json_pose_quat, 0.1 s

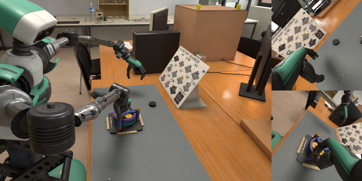R 457 -59 829, 0 -1 -100, 19 98 -1, 15, tips 13 32 124, 24 63 125, 6 61 124, -10 40 61, -21 40 55. L 596 296 861, 0 0 -100, -96 28 0, 67, tips 15 -6 124, 24 -88 125, 6 -87 125, -10 -40 66, -21 -39 60. Base. Camera 401 -784 1377, 16 86 -49, 98 -17 2
{"right": {"position": [0.457, -0.059, 0.829], "rotation": [0.001, -0.093, -0.996, 0.004], "gripper": 0.015, "thumb": [0.013, 0.032, 0.124], "index": [0.024, 0.063, 0.125], "middle": [0.006, 0.061, 0.124], "ring": [-0.010, 0.040, 0.061], "little": [-0.021, 0.040, 0.055]}, "left": {"position": [0.596, 0.296, 0.861], "rotation": [0.001, -0.600, 0.800, -0.001], "gripper": 0.067, "thumb": [0.015, -0.006, 0.124], "index": [0.024, -0.088, 0.125], "middle": [0.006, -0.087, 0.125], "ring": [-0.010, -0.040, 0.066], "little": [-0.021, -0.039, 0.060]}, "base": [0.000, 0.000, 0.000]}

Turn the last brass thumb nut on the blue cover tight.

{"right": {"rotation": [0.002, -0.256, -0.967, 0.004], "gripper": 0.000, "thumb": [0.019, 0.056, 0.115], "index": [0.022, 0.050, 0.121], "middle": [0.006, 0.051, 0.120], "ring": [-0.010, 0.041, 0.058], "little": [-0.021, 0.040, 0.053]}, "left": {"position": [0.596, 0.297, 0.861], "gripper": 0.066, "index": [0.024, -0.087, 0.125]}}
